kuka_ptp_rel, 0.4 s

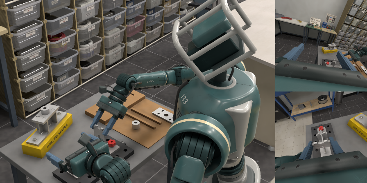R joints 47 41 -53 115 -110 58 -9, 458 -34 152, 29 70 -66, 92 -38 0, 55. L joints 7 34 43 139 -100 81 -5, 395 318 363, 87 -46 -18, -46 -89 3, 110. Torso joints 419. Base. Camera -78 1122 1124, 27 -80 -54, -95 -31 0

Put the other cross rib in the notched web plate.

R: PTP_REL {A1 -2.25, A2 -0.06, A3 -0.95, A4 -1.25, A5 -1.32, A6 -2.31, A7 -1.78}
R: GRIP(44.9)
